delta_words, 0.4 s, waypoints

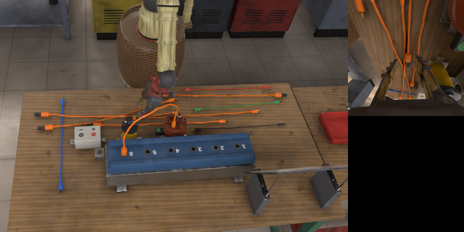R 1 1372 1102, -32 94 13, 20 21 -96, 49. Base. Camera 2262, 9 78 62, 99 -11 0

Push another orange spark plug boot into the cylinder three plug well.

R down 18 near 1 tipaway 0 B500500500
